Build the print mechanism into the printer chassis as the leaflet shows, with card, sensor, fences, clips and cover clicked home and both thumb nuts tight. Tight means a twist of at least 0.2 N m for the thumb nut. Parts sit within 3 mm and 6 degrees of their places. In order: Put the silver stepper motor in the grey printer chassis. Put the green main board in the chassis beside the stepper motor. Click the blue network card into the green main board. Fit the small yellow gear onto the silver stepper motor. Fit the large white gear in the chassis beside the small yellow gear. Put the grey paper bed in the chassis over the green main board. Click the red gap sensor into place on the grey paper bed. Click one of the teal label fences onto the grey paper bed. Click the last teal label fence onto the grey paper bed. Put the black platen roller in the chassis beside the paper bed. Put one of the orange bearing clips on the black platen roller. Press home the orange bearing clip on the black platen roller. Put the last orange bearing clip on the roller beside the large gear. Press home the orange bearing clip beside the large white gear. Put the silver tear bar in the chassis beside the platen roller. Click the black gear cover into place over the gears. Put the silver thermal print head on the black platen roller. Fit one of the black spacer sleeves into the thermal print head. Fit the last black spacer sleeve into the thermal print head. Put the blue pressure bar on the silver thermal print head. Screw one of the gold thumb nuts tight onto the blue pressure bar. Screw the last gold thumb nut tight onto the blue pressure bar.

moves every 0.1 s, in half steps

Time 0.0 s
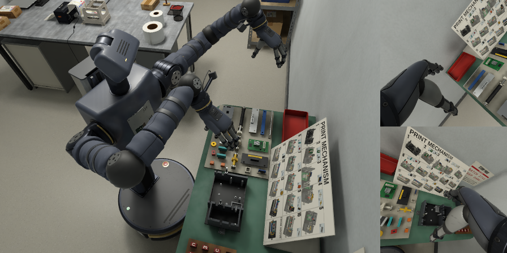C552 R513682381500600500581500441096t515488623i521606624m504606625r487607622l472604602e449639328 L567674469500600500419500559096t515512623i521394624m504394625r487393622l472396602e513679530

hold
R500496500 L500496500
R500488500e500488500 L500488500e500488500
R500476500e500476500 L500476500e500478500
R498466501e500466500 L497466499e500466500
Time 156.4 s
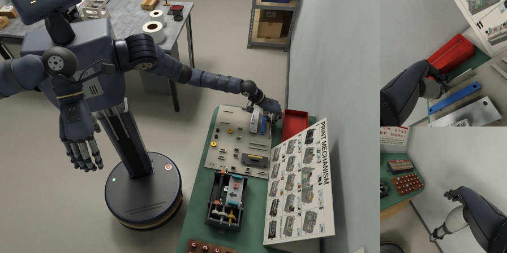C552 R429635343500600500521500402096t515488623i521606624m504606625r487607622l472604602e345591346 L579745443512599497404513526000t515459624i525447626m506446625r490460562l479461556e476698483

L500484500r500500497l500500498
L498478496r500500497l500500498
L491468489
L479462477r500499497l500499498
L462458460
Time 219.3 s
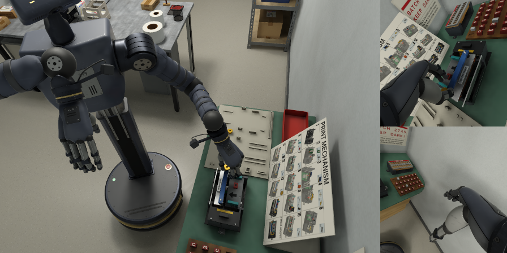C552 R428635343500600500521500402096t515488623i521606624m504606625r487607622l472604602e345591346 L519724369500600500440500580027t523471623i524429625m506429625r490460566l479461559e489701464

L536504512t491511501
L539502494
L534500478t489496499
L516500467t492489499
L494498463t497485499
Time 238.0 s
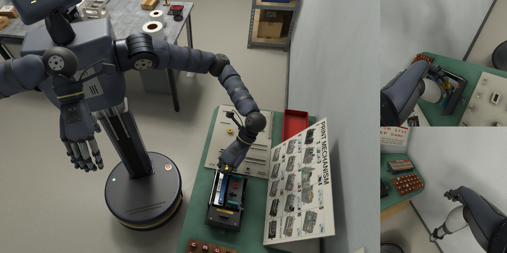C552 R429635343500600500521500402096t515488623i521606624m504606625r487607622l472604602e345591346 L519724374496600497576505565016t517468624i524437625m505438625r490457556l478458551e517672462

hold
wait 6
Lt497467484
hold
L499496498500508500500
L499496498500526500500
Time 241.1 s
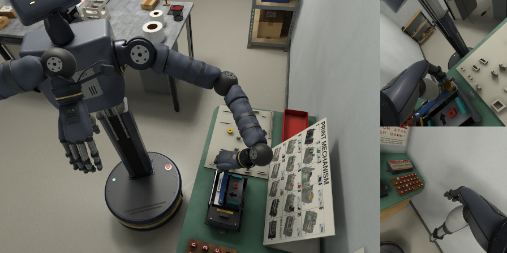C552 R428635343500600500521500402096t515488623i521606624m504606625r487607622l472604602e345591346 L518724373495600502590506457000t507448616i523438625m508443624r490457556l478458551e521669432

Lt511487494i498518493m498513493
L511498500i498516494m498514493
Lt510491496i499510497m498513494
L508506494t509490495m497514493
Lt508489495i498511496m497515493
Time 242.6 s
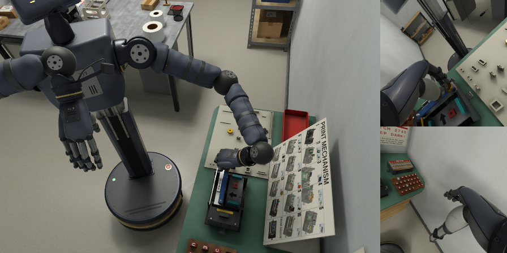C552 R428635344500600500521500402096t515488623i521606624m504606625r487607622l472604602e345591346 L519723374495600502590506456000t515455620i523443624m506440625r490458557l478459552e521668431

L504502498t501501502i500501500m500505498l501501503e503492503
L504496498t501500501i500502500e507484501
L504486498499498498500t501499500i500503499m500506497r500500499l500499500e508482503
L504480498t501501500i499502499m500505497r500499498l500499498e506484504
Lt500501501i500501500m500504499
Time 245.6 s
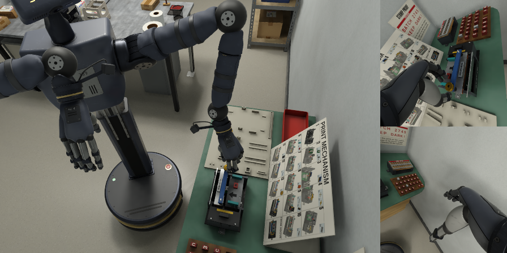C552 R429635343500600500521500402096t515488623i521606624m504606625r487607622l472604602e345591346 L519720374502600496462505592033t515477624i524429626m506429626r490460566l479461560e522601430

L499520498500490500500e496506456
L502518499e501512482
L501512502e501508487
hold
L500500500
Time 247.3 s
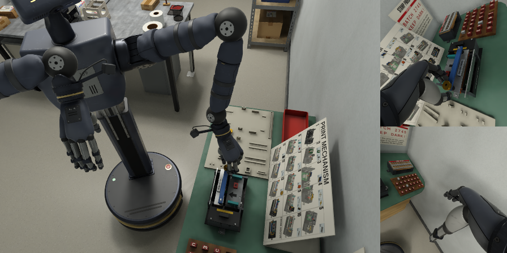C552 R429635343500600500521500402096t515488623i521606624m504606625r487607622l472604602e345591346 L519724374502600496456505590030t515476625i524431626m506431626r490460566l479461560e521603422

L498498501502470499500t500493500i500506500m500506500e434472363
L494498496502472499500t500494500i500501500m500506500e408480339
L493500494500484500500t500495500m500506500e433496394
Lt501497499i500503499m500501499e470502458
Lt504482494i499510497m500508496r500500498l500500498e495502494
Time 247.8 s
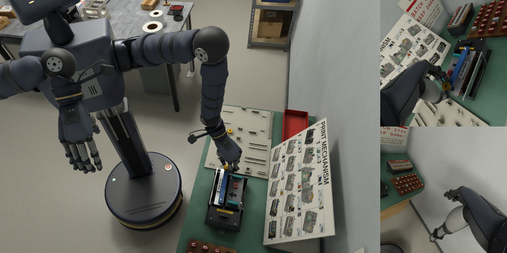C552 R428635343500600500521500402096t515488623i521606624m504606625r487607622l472604602e345591346 L519724374503600497440504580021t513472625i524435626m506437627r490460566l479461560e506599394

Lt506469488i498516495m500514493r500500497e506500508
Lt506464483i497519493m499518491l501500497
L497498499500506500500t506465484r500500497e511500515
L499498498500528500500i497520493r500500497l501499497e533500549
L502498499500548500500m501517492e552500586
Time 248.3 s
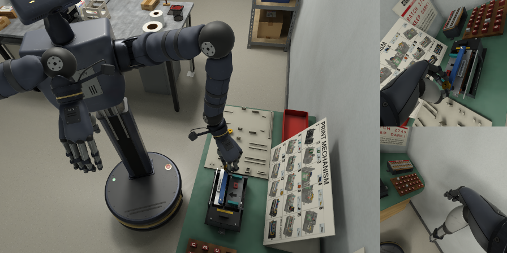C552 R428635343500600500521500402096t515488623i521606624m504606625r487607622l472604602e345591346 L519724374502600496452504587015t514468624i525437625m503439625r490460561l479460556e510599400

L502498499498554501500i496519493r500500497l500500498e556504604
L499498498497550499500m502515493l500500498e544508588
L497498497499530498500t501466484i495520492r500499497l500500498
hold
Lt496467484i496523491m500512493r500499498l500499498
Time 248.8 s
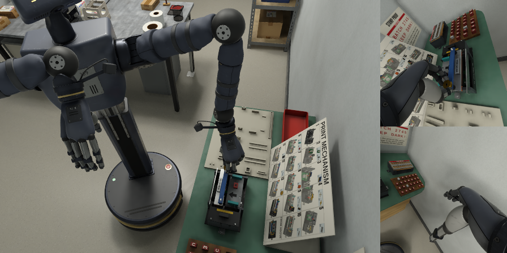C552 R429635343500600500521500402096t515488623i521606624m504606625r487607622l472604602e345591346 L520724374502600496478505597014t521468624i525435626m505441624r490459558l479460553e519600416

hold
L492498497499504503500
L494498496499518503500t496467485r499499499l500499499
L494498496500528500500
L494496496500532500500t494467485m502512494r499499499
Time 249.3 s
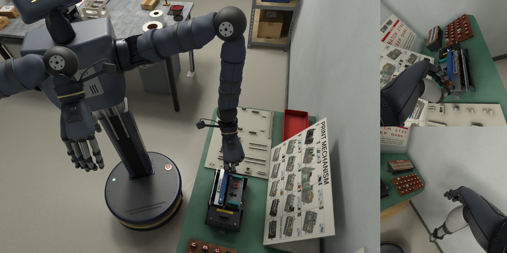C552 R429635344500600500521500402096t515488623i521606624m504606625r487607622l472604602e345591346 L520724374501600496491504599014t522467624i524435626m504442624r490458556l478458551e520601420

L495496498500530500500
L493498499498518501500
L490498498498508501500t490467484m501510495r500499500
hold
Lt488467484m501509495
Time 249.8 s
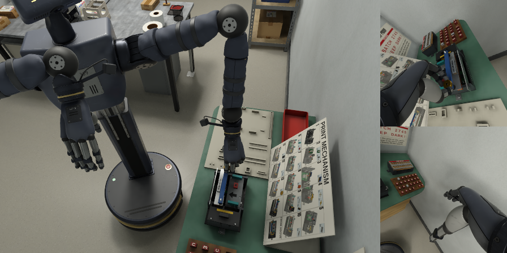C552 R429635344500600500521500402096t515488623i521606624m504606625r487607622l472604602e345591346 L520724374500600495501505600014t523468624i524435626m505443624r490457556l478458551e523603427

L497498499500500500500
Lt487467484
hold
Lt486467484
Lt504474489i496525490m500509496
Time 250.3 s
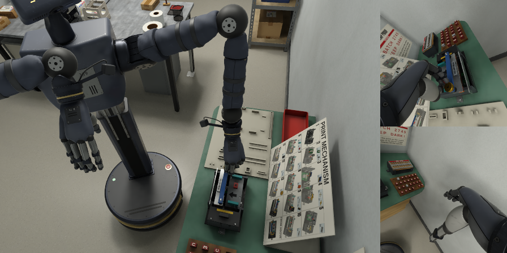C552 R429635343500600500521500402096t515488623i521606624m504606625r487607622l472604602e345591346 L520724372500600494501506600000t506449616i523444623m506442624r490457556l478458551e523603427

Lt511485494i498514495m499513494
Lt511490497i498507498m499513495
L498506516t510490495
L498508516t507493496i498506498m499511495r500500501l500500501
L497508512t505506501i500499499m499502497r500501504
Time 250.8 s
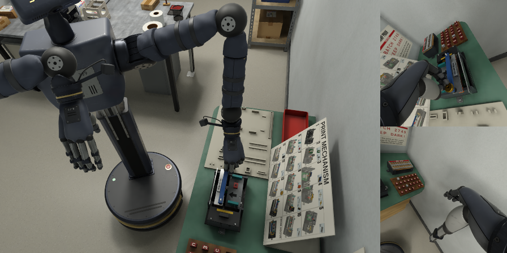C552 R428635343500600500521500402096t515488623i521606624m504606625r487607622l472604602e345591346 L520723373500600493501507600000t512448617i522445624m507442625r490457556l478458551e523603427

R503500501 L494508511t504523505i501489501m499491500r500503505l501501504
R501500502 L493508510503502501500t503529506i501485501m500487501r500501504l501502504
L494504507503502501500t501525505i502485502
L497500508t500525506r500500502
L499490512t501527506i500498501r500500502l500500502
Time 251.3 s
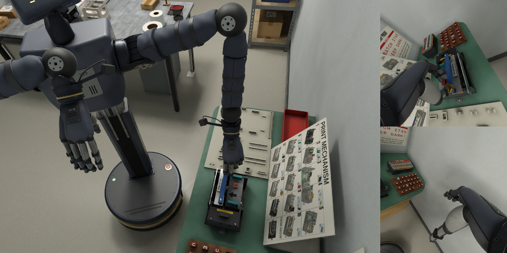C552 R429635343500600500521500402096t515488623i521606624m504606625r487607622l472604602e345591346 L519723373500600494502506600019t515464620i524429625m506429626r490459562l479460556e522602427

L500482511t501526505r500500502
L502478504t500506501m500500499r500500502l500500502
Lt500494500r500500502l500500502
L499496498t500491500
Lt500493500r500500501
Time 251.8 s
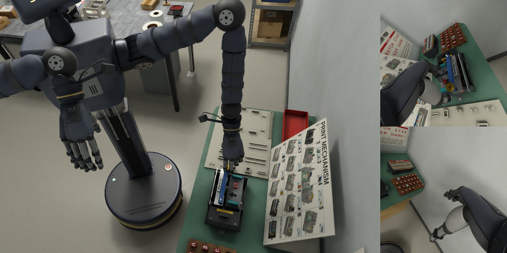C552 R429635344500600500521500402096t515488623i521606624m504606625r487607622l472604602e345591346 L519719374500600495502505600036t515480625i523429626m506429625r490459565l478460558e521599429

Lr500501501l501501501
hold
hold
L500496500
L500492500
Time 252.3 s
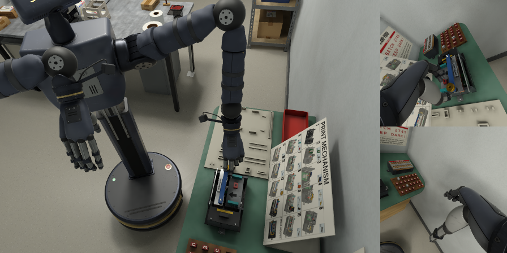C552 R429635343500600500521500402096t515488623i521606624m504606625r487607622l472604602e345591346 L519719374500600495502505600032t515477625i523429626m506429625r490460566l479461559e521598429

L498486501
L498480501
L500472500
L500468500
L500478500
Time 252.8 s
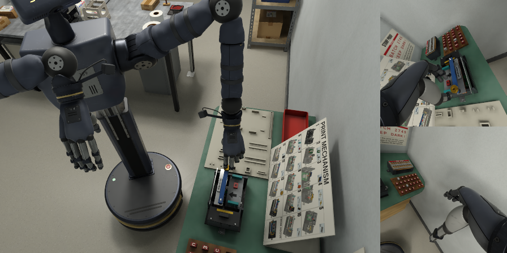C552 R429635343500600500521500402096t515488623i521606624m504606625r487607622l472604602e345591346 L519712374500600495502505600032t515477625i523429626m506429625r490460566l479461559e519593431

hold
L500500500
L500500500
hold
L496500502
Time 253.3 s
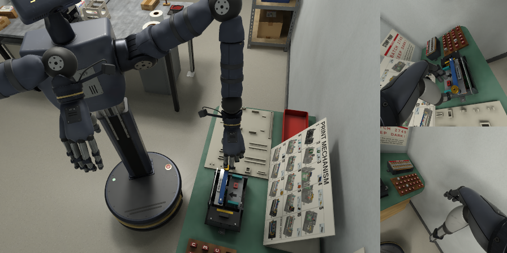C552 R429635343500600500521500402096t515488623i521606624m504606625r487607622l472604602e345591346 L519712374500600495502505600032t515477625i523429626m506429625r490460566l479461559e518592432

L491504500501502502500
L481510497501502506500
L472514495500504509500
L462516493500506511500
L453520493499506513500e518532516
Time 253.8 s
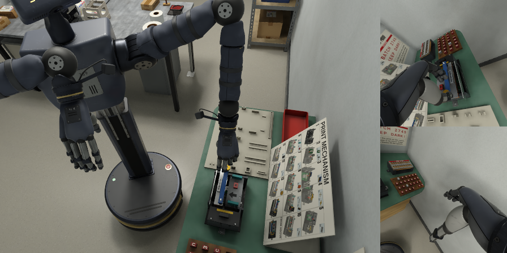C552 R429635343500600500521500402096t515488623i521606624m504606625r487607622l472604602e345591346 L511715373492600496505505600032t515477625i523429626m506429625r490460566l479461559e520596433

L443520490500508515500e522544521
L436520489498510516500e523550522
L432518489497510517500e523558527
R500500500 L428514486495510518500e521566532
L427508484495510518500e519570538
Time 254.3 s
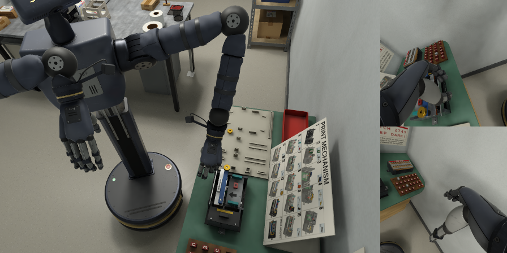C552 R429635343500600500521500402096t515488623i521606624m504606625r487607622l472604602e345591346 L493720370477597495514509599032t515477625i523429626m506429625r490460566l479461559e526611439

L429502484493508519500e516576541
L435496481492506517500e514582546
L442492482489506516500e507586550
L452486480488504512500e499588555
L464480479487500510500e494594555
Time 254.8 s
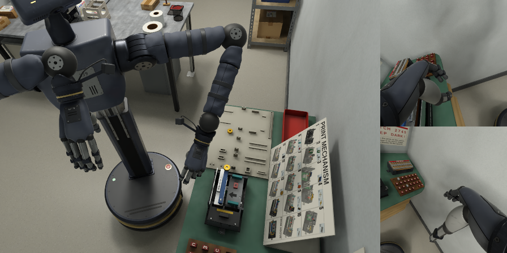C552 R429635343500600500521500402096t515488623i521606624m504606625r487607622l472604602e345591346 L477717364463592488517520597032t515477625i523429626m506429625r490460566l479461559e529633452

L476478480486496508500e482592558
L493480485486492504500e473590562
L507476486487488501500e463592565
L524478494490482498500e455586566
L539480500492478497500e446580566
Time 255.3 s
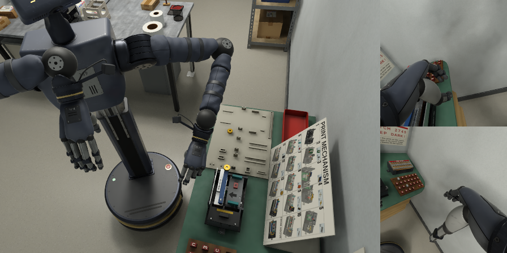C552 R429635343500600500521500402096t515488623i521606624m504606625r487607622l472604602e345591346 L479711360464590474506530595032t515477625i523429626m506429625r490460566l479461559e520658469

L554486509494474496500e437576565
L565492519497470493500e430570564
L574498533500466491500e425564562
L580502545503462492500e419556558
L584506561507460492500e414550554
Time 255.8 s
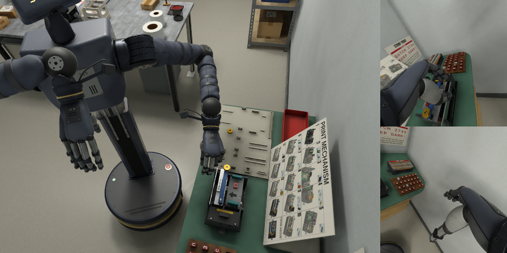C552 R429635343500600500521500402096t515488623i521606624m504606625r487607622l472604602e345591346 L499710368480591464478531592032t515477625i523429626m506429625r490460566l479461559e501676486

L583510572512460492500e412542548
L580516585514458492500e411534542
L573520594515458493500e412526539
L565520602517460494500e414522534
L556518606518460496500e417518526
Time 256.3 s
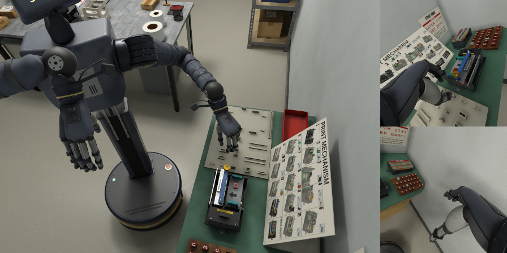C552 R429635343500600500521500402096t515488623i521606624m504606625r487607622l472604602e345591346 L520715394497596473445521581032t515477625i523429626m506429625r490460566l479461559e477684498

L546518609519462498500e422512522
L537516606519464498500e429508518
L525514600519468498500e437504515
L518512593517470499500e443502510
L511510583515474500500e450500507
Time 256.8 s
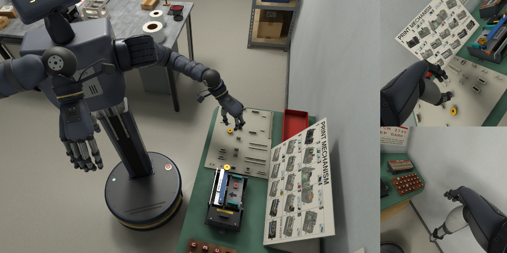C552 R429635343500600500521500402096t515488623i521606624m504606625r487607622l472604602e345591346 L528719421504599488423511563032t515477625i523429626m506429625r490460566l479461559e457686503

L508508571513478501500e459500505
L504506557510484502500e469500503
L502504543507488501500
L501502526504492500500
L499500512503496501500
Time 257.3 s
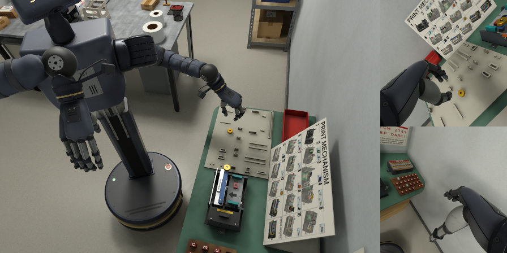C552 R429635343500600500521500402096t515488623i521606624m504606625r487607622l472604602e345591346 L529720435504600497415506552032t515477625i523429626m506429625r490460566l479461559e449686504

hold
L500500500
hold
hold
L500518500t500496499i500502499
L500536500t500489497i500506498m500503499r500500499l500500499
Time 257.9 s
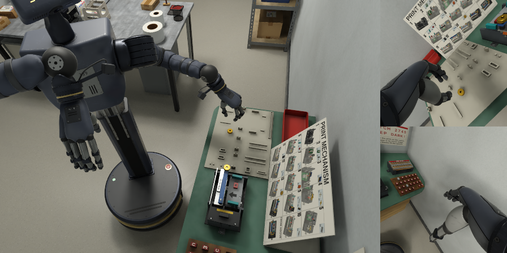C552 R429635343500600500521500402096t515488623i521606624m504606625r487607622l472604602e345591346 L529722436504600497414505552032t515476625i523430626m506429625r490460566l479461559e448686504

L500556500t500496499i500502499m500500501r500499500l500499500
L499566498t500490498i500505499m500504499r500500498l500500499
L499568498502500499500t501485496i499508499m500508498r500500497l500500497
L500562500t502481494i499510498m500510497r500500497l501500497
L500550500t499510502i500496501m500499501r500500502l500500502
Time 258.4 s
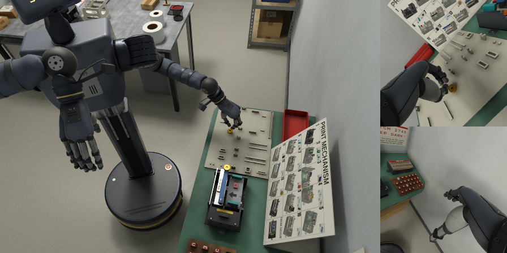C552 R429635343500600500521500402096t515488623i521606624m504606625r487607622l472604602e345591346 L529740436504600498414504552000t517455619i523441623m506438623r490460563l479461556e444691500

L500534500i501492502r500500502l500500502
L500518500r500500502
Lr500500501l500500501
hold
hold
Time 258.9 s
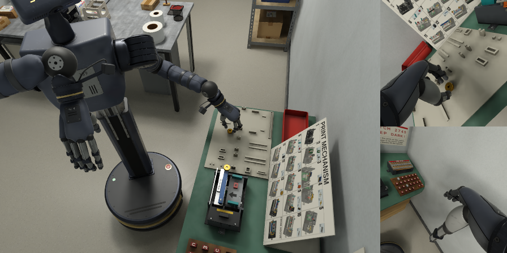C552 R429635343500600500521500402096t515488623i521606624m504606625r487607622l472604602e345591346 L529744436504600498414505552026t515474624i524432625m506433625r490460566l478461559e443692498

L499502498499496498500
L499504498497494499500
L497510499
L498518501500498500500
L500518500
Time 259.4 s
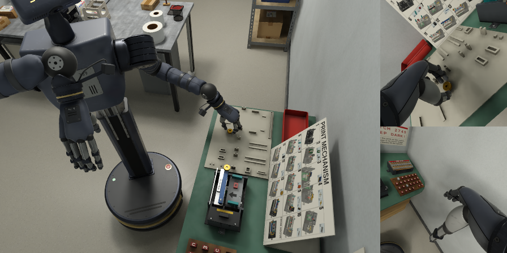C552 R429635343500600500521500402096t515488623i521606624m504606625r487607622l472604602e345591346 L529746436505600497413505549026t515474624i524432625m506433625r490460566l478461560e441694496

L500512500
L500506500
hold
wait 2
Lt500495500i500505500m500504500
L501500502
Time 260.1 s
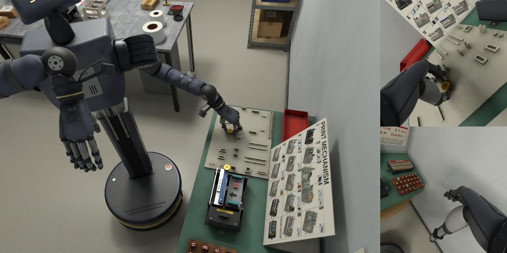C552 R429635343500600500521500402096t515488623i521606624m504606625r487607622l472604602e345591346 L529748435505600497413505549025t515473624i524433625m506433625r490460566l478461560e441694496

L501500502502500499500i500505500
Lt500499500i500501500m500499500
L498500501t501493498i499503499m500502499r500500499l501500499
Lt502486496i499506498m500506498r500500497l501500497
L500492500t502483495i499508497m500508497
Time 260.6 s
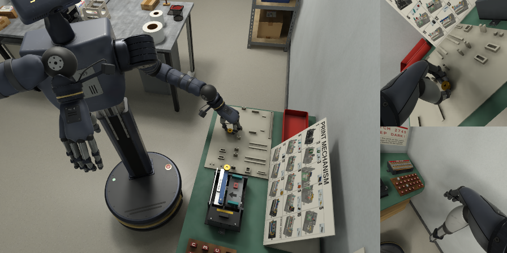C552 R429635343500600500521500402096t515488623i521606624m504606625r487607622l472604602e345591346 L529748436505600498413505549020t515471624i524436626m506435625r490460566l479461559e441694496

L499482498r500500497
L498470490i499509497m500508497r500500497l501500497
L494462476500496500500t501487496i499507498m500507497
L490456454500490500500t500489497i499505499m500506498r500500497
L487454436500486500500r500500497l500500498e524524471
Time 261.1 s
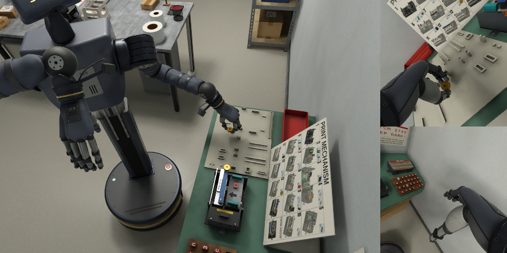C552 R429635344500600500521500402096t515488623i521606624m504606625r487607622l472604602e345591346 L528739431505600498411506546018t515470624i524437625m507436625r490460561l480461555e441697493

L483454418501482502500l500500498e552518479
L481454408501480502500t501487497i498506499r500499497e573520472
L481456403500478500500t501486496i498507498m499508497l500499499e583524456
L481460403500478500500t502484495i498508497l500499499e573538428
L480462402500478500500i499508497r499499499e553548397
